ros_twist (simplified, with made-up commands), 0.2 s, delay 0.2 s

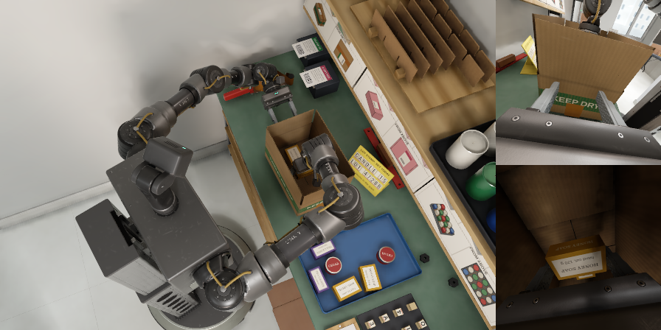R 553 5 80, 3 20 -98, -98 19 1, 85. L 592 183 138, -18 -95 -24, -98 18 0, 70. Base. Camera 60 -424 1535, 20 35 -91, 84 -55 -3

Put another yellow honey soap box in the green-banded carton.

right_twist: {linear: {x: 0.000, y: -0.005, z: -0.045}, angular: {x: -0.01, y: 0.03, z: 0.00}}
right_gripper: {position: 0.101}
left_twist: {linear: {x: 0.000, y: 0.000, z: 0.000}, angular: {x: 0.00, y: 0.00, z: 0.00}}
left_gripper: {position: 0.070}
cmd_vel: {linear: {x: 0.000, y: 0.000}, angular: {z: 0.00}}
